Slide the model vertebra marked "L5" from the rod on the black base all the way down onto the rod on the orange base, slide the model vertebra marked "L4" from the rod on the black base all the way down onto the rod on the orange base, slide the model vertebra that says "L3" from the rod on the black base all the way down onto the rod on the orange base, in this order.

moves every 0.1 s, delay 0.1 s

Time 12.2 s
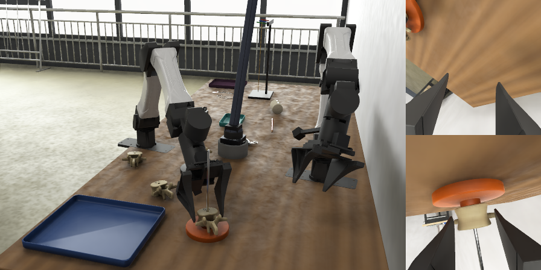C520 R505625458528553420595497532064 L561609466470586459593535505075

hold
R495496508
R491491517
R487484529499499500500
R485476536499498500500
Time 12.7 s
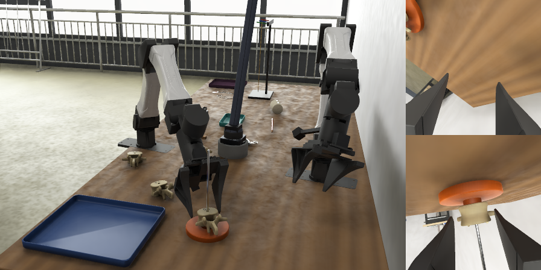C520 R503623462528554421595497532064 L561609466470586459593535505075

R484470543499498500500
R487468546499497500500
R489469548
R493470550501498500500
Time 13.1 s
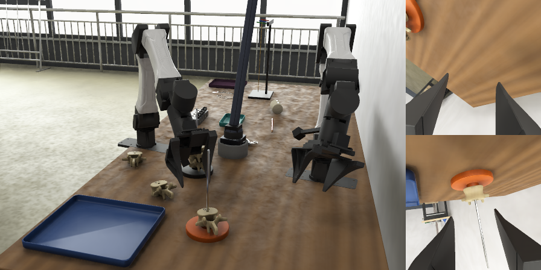C520 R498611479531552420594498535064 L561609466470586459593535505075

R498470552501497500500
R501470551501497500500
R504470552501497500500
R507471552501497500500
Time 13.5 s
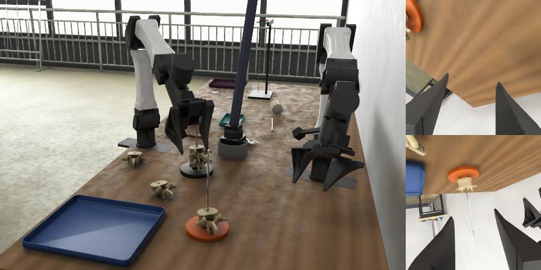C520 R497598498534552422592497538064 L561609466470586459593535505075

R509477555
R508485556501498501500
R505500557501498501500
R502513554501498501500
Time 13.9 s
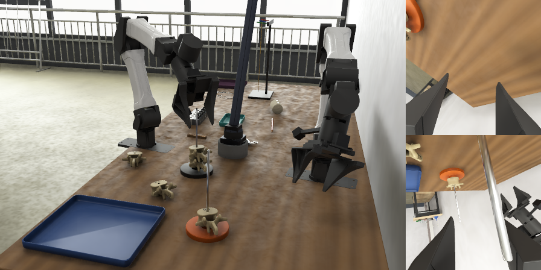C520 R501589520538552423591497542064 L561609466470586459593535505075

R497527548501498500500
R492534539
R489537530500499500500
R489534522
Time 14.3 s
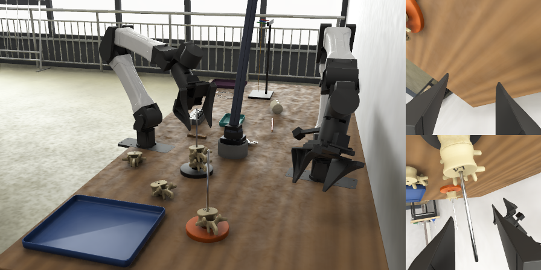C520 R500599538539553425590497544064 L561609466470586459593535505075

R490530516500499500500
R492526512
R495520506
R497514503
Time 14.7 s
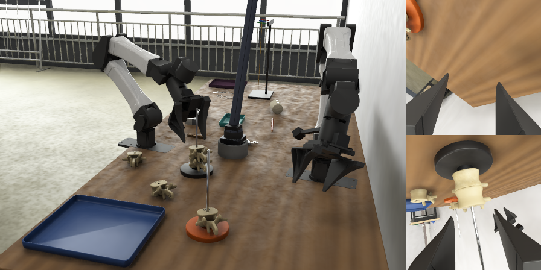C520 R496611543540553425589497545064 L561609466470586459593535505075

R499508501
hold
hold
hold
R502504496
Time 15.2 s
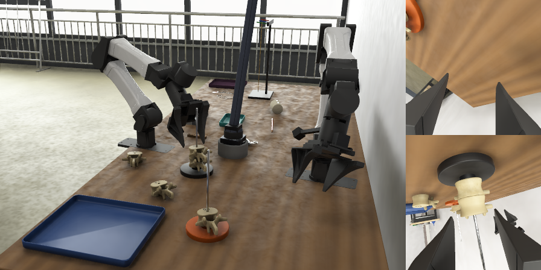C520 R496613544540553425589497545064 L561609466470586459593535505075

R504507492
R505509490
R505508489
R505507490500500501500
